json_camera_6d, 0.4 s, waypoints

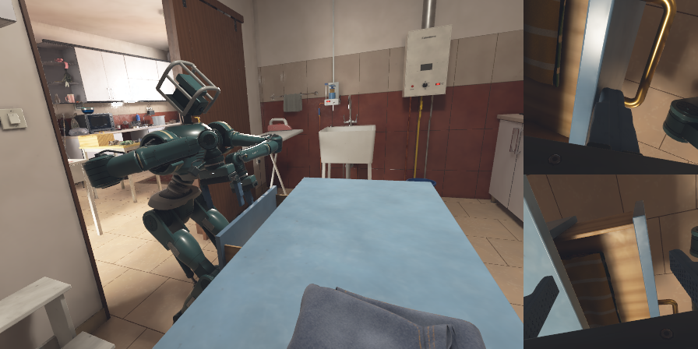R -118 92 835, 23 95 19, -89 13 44, 110. L -44 131 1137, 35 93 15, -85 25 46, 0. Base. Camera 1172, -8 -96 -25
{"right": {"position": [-0.118, 0.092, 0.835], "rotation": [-0.395, 0.268, -0.878, -0.890, 0.127, 0.439], "gripper": 0.110}, "left": {"position": [-0.044, 0.131, 1.137], "rotation": [-0.390, 0.285, -0.876, -0.853, 0.248, 0.460], "gripper": 0.000}, "base": [0.000, 0.000, 0.000]}

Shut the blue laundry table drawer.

{"right": {"position": [-0.117, 0.093, 0.835], "rotation": [-0.395, 0.269, -0.878, -0.890, 0.126, 0.439], "gripper": 0.110}, "left": {"position": [-0.017, 0.134, 1.120], "rotation": [-0.398, 0.275, -0.875, -0.784, 0.394, 0.480], "gripper": 0.000}, "base": [0.000, 0.000, 0.000]}
